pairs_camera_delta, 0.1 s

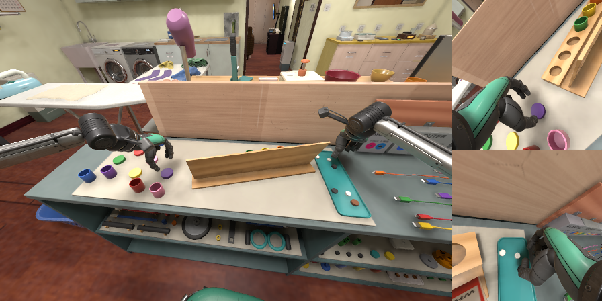R 413 13 571, -3 77 63, 67 -46 58, 11, tips 17 29 106, 18 66 108, 6 43 74, -10 40 66, -21 39 59. L -218 37 522, 3 73 68, -34 65 -68, 47, tips 15 -15 124, 23 -78 125, 7 -77 125, -10 -40 66, -21 -40 59. Base. Head 12 34. Camera 465, -3 -73 -68

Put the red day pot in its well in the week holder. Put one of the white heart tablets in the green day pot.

R: position x=+0 y=+0 z=+0 rotation rx=+0.0 ry=+0.0 rz=-0.1 grip=-1 index index_x=+0 index_y=+0 index_z=+0 middle middle_x=+0 middle_y=+0 middle_z=+0 ring ring_x=+0 ring_y=+0 ring_z=+0 little little_x=+0 little_y=+0 little_z=+1 | L: position x=-47 y=+20 z=-20 rotation rx=+0.0 ry=+0.7 rz=+0.7 thumb thumb_x=+0 thumb_y=+0 thumb_z=+0 index index_x=+0 index_y=+0 index_z=+0 middle middle_x=+0 middle_y=+1 middle_z=+0 ring ring_x=+0 ring_y=+0 ring_z=+0 little little_x=+0 little_y=+0 little_z=+0 | base forward=+0 left=+0 turn_left=+0.0
